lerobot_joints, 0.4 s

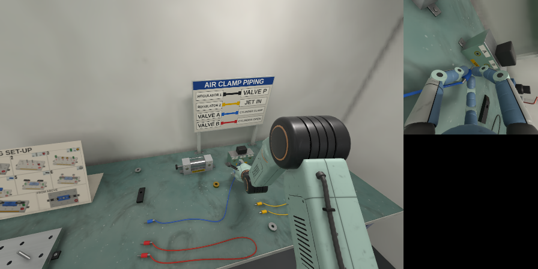R joints 14 34 118 -3 -39 64, 599 -150 908, 83 -18 -53, 7 -91 42, 11, tips 0 -14 147, 9 5 144, -13 9 146. Torso joints 260. Base. Head -13 33. Camera 60 190 1528, 81 -19 -55, -23 -97 0
{"j1.pos": 13.7, "j2.pos": 34.2, "j3.pos": 117.7, "j4.pos": -3.2, "j5.pos": -38.6, "j6.pos": 64.1, "grip.pos": 8, "thumb_x.pos": 0.0, "thumb_y.pos": -13.8, "thumb_z.pos": 146.6, "index_x.pos": 9.4, "index_y.pos": 5.3, "index_z.pos": 144.4, "middle_x.pos": -13.1, "middle_y.pos": 8.6, "middle_z.pos": 146.5, "t1.pos": 259.8, "forward.pos": 0.0, "left.pos": 0.0, "turn_left.pos": 0.0, "pan.pos": -13.3, "tilt.pos": 33.5}

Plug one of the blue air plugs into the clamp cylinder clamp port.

{"j1.pos": 19.4, "j2.pos": 34.4, "j3.pos": 118.3, "j4.pos": -24.5, "j5.pos": -41.8, "j6.pos": 73.1, "grip.pos": 0, "thumb_x.pos": 0.0, "thumb_y.pos": -10.5, "thumb_z.pos": 145.1, "index_x.pos": 9.8, "index_y.pos": 5.5, "index_z.pos": 144.6, "middle_x.pos": -10.3, "middle_y.pos": 4.7, "middle_z.pos": 144.9, "t1.pos": 259.8, "forward.pos": -0.2, "left.pos": 0.2, "turn_left.pos": 0.0, "pan.pos": -13.4, "tilt.pos": 33.5}
